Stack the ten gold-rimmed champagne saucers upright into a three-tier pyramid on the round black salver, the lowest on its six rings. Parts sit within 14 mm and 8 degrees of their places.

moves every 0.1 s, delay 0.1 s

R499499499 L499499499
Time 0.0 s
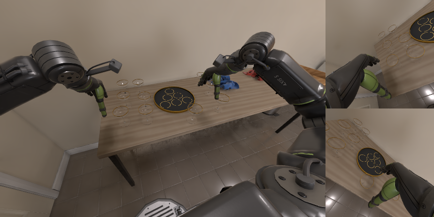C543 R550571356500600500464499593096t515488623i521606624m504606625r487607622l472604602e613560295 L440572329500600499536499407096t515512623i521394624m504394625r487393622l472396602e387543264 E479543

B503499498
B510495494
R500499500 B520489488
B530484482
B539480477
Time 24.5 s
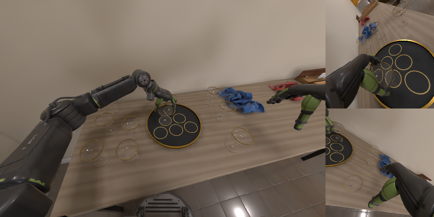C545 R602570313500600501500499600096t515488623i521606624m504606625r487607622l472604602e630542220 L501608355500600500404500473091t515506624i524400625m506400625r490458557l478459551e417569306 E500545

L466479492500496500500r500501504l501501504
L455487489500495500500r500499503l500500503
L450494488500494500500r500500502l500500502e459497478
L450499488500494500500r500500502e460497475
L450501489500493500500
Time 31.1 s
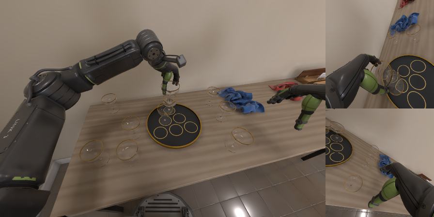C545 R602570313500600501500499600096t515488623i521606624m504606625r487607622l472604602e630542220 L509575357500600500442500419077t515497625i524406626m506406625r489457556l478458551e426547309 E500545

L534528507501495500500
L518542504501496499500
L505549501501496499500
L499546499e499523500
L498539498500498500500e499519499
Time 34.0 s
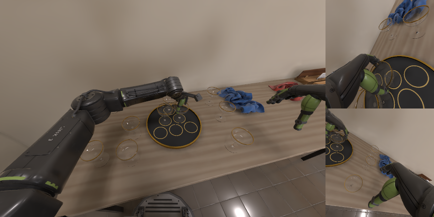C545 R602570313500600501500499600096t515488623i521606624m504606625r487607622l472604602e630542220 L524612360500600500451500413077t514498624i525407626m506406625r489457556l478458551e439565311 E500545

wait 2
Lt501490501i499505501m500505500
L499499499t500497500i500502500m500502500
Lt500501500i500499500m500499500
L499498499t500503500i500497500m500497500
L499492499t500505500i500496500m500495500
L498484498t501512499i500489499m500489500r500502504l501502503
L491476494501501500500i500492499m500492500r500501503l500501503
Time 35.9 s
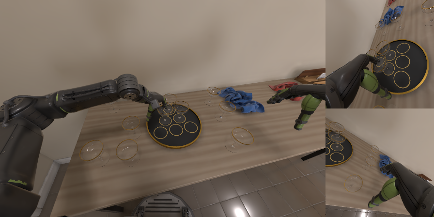C545 R602570313500600501500499600096t515488623i521606624m504606625r487607622l472604602e630542220 L488600337500600500432500427096t515512623i524395625m506394625r490459566l479461559e398561297 E500545

L455501472499511501500e460496462
L455501472499510501500e461498457
L455502471499510500500e466497454
L455502471499510500500
L455502472500510500500
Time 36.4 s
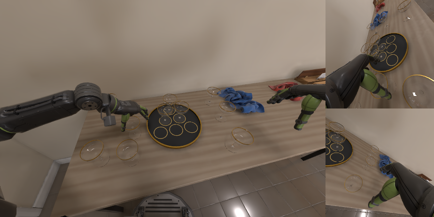C545 R603570313500600501500499600096t515488623i521606624m504606625r487607622l472604602e630542220 L464601322500600500419500442096t515512623i524395625m506394625r490460566l479461560e376560275 E500545

L455501472500510500500
L455501472499509500500
L455502472499509501500
L457502474499508501500
L463503477499507501500
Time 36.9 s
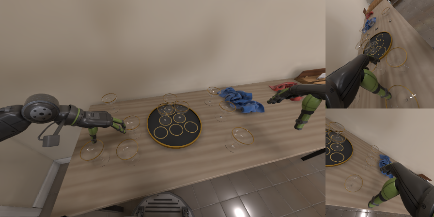C545 R603570313500600501500499600096t515488623i521606624m504606625r487607622l472604602e630542221 L440602306500600500410501457096t515512623i524395625m506394625r490460566l479461560e365556245 E500545

L469503481500505500500
L478503487500503500500
L486503492
L492502496
L496501499
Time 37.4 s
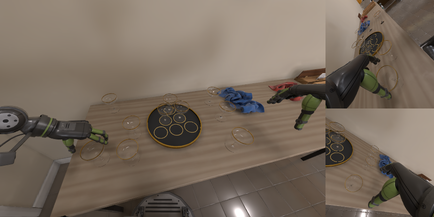C545 R603570313500600501500499600096t515488623i521606624m504606625r487607622l472604602e630542221 L426603297501600500407501464096t515512623i524395625m506394625r490460566l479461560e364552227 E500545

L498501500
hold
hold
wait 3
L501500502
hold
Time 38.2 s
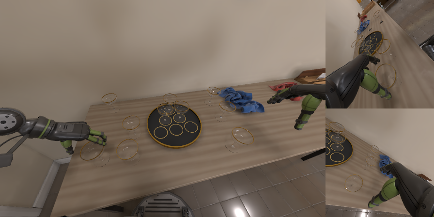C545 R603570313500600501500499600096t515488623i521606624m504606625r487607622l472604602e630542221 L425604296500600500407500464096t515512623i524395625m506394625r490460566l479461560e364552226 E500545

hold
hold
L500505500
L501510500
L501514500
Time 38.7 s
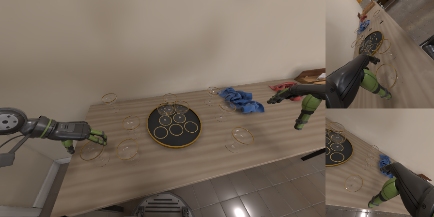C545 R603570313500600501500499600096t515488623i521606624m504606625r487607622l472604602e630542221 L425605297500600500407500464096t515512623i524395625m506394625r490460566l479461560e364552227 E500545

L501515500
L500512500
L500509500
hold
L500501500
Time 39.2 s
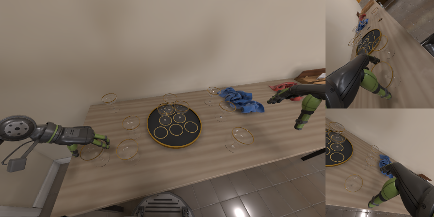C545 R603570313500600501500499600096t515488623i521606624m504606625r487607622l472604602e630542221 L425612297500600500407500464096t515512623i524395625m506394625r490460566l479461560e364552227 E500545

hold
hold
L500500501t500490501i500505501m500506500
Lt500484501i500512501m500512500
Lt500485501i500513501m500512500
L500500500t499498500i500510500m500512500
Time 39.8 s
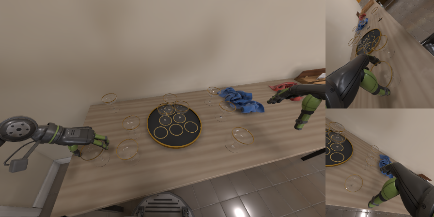C545 R603570313500600501500499600096t515488623i521606624m504606625r487607622l472604602e630542221 L425612297500600500407500464082t516501624i523404626m506403625r490460566l479461560e364552228 E500545

Lt500496500i500499500m501500500
L500500500t500489501i500500501m501500500r500500499l500500499
Lt501481501i500502501m500501500r500500497l500500497
L500499500i499507501m500505500l501500497
L500495501i499510501m500507500r500500497
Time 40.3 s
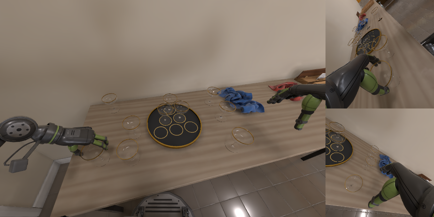C545 R603570313500600501500499600096t515488623i521606624m504606625r487607622l472604602e630542221 L425612297500600500407500464078t515497624i524403626m506405625r490460564l478461558e364552228 E500545

L500488501m500508500r500500497l501499498
L502476501l500500498
L504466502500501500500t501485500i499508501r500500497l500500498
L509458504r500499497l500500498
L515454507
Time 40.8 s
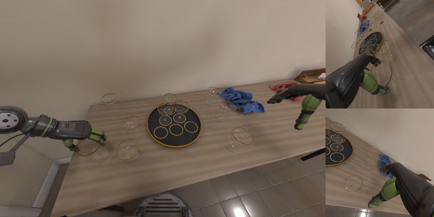C545 R603570313500600501500499600096t515488623i521606624m504606625r487607622l472604602e630542221 L427601297500600500406500465077t515498624i524405626m506406626r490460560l479460554e364552228 E500545

L523455511499501500500m500506500r500499498l500499498
L529460514
Re500500500 L537468517500501500500e507500551
L542475519t502485500r500499499l500499499
L545483520500501500500
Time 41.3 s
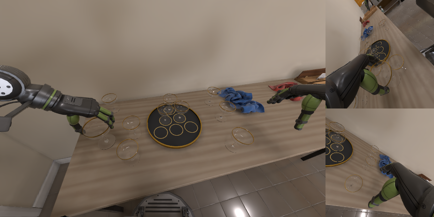C545 R603570313500600501500499600096t515488623i521606624m504606625r487607622l472604602e630542221 L442580304499600500406500466077t515498624i524405626m506406626r490459557l478459552e365554247 E500545

L547490520500501499500
L547495520500501499500r500499499
L547498520
L548500520501501499500e532496545
L547500519501502499500e534493540
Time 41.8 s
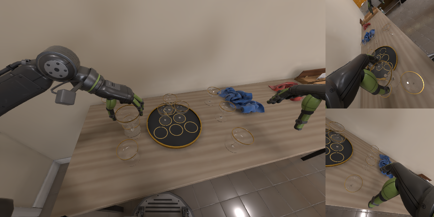C545 R603570313500600501500499600096t515488623i521606624m504606625r487607622l472604602e630542220 L468577315500600499405499468077t516498624i524405626m506406626r490457556l478458551e378552277 E500545

L547500519
L546501520501501500500
L546501520
L547500520501501499500
L546501519t500485500
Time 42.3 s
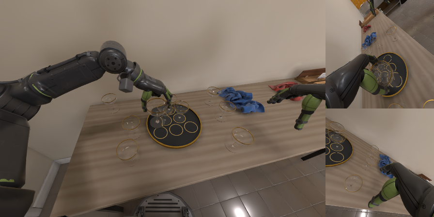C545 R602570313500600501500499600096t515488623i521606624m504606625r487607622l472604602e630542220 L494578327499600499405499470077t516498624i524405626m506406626r490457556l478458551e399549298 E500545

L544503519501501499500e543498520
L541513518e540501516
L535525515501501500500
L521538509
L507545504500501499500
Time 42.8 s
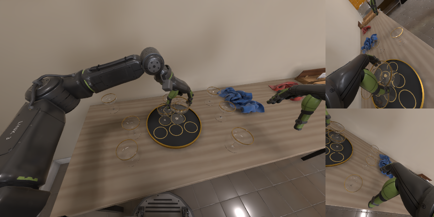C545 R602570313500600501500499600096t515488623i521606624m504606625r487607622l472604602e629542220 L516586336499600500404499472077t516498624i524405626m506406626r490457556l478458551e421550308 E500545

L499543501500501499500
L497535499
L498524498501501500500e499511499
L499515499e499506499
L499508499e501503500
